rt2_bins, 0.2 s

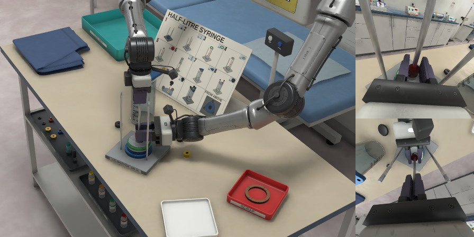R 568 -66 227, 0 0 -100, 48 88 0, 7. L 566 -65 94, 82 -57 -5, -57 -82 0, 25. Base. Camera 1433 1037 1191, -55 -59 -59, -76 65 6

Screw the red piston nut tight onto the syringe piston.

0 128 128 128 128 128 128 255 128 128 128 128 128 104 221 128 128 128
